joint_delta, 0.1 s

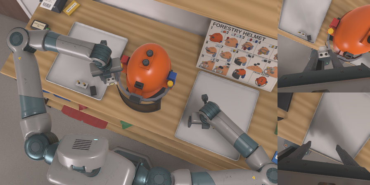R joints 72 72 -81 133 -99 88 46, 425 -360 98, 0 0 -100, 25 -97 0, 111. L joints 106 34 -87 123 108 -91 -60, 461 106 285, -1 -2 -100, 49 -87 1, 47. Torso joints 705. Base. Camera 28 -255 1657, 28 15 -95, 32 -95 -6

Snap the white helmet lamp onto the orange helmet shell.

R499501500500500498499500 L506372526440508488362494 T501 B500500500
